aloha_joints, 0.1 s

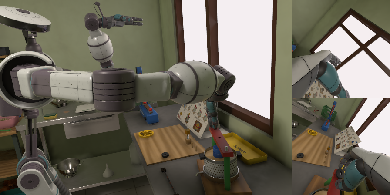R joints 98 64 -96 80 119 -57 -54, 733 -435 220, 2 0 -100, 52 85 0, 43, tips 21 26 154, 33 90 155, 9 90 155. L joints 74 16 -16 134 17 -110 112, 610 94 721, 71 -68 -17, -69 -72 3, 119, tips 21 14 152, 30 -130 154, 6 -130 154. Torso joints 555. Base. Camera 109 -1245 631, 35 90 -26, 92 -38 -11
[1.299, 0.286, -0.287, 2.338, 0.302, -1.916, 1.948, 1.00, 0.021, 0.014, 0.152, 0.030, -0.130, 0.154, 0.006, -0.130, 0.154, 1.718, 1.120, -1.677, 1.393, 2.085, -0.987, -0.937, 0.37, 0.021, 0.026, 0.154, 0.033, 0.090, 0.155, 0.009, 0.090, 0.155, 0.555, 0.000, 0.000, 0.000]

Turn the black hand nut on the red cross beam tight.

[1.296, 0.287, -0.286, 2.338, 0.303, -1.914, 1.947, 1.00, 0.021, 0.013, 0.152, 0.030, -0.130, 0.154, 0.006, -0.130, 0.154, 1.666, 1.023, -1.603, 1.217, 2.195, -1.254, -1.332, 0.36, 0.021, 0.026, 0.154, 0.033, 0.090, 0.155, 0.009, 0.090, 0.155, 0.556, 0.000, 0.000, 0.000]
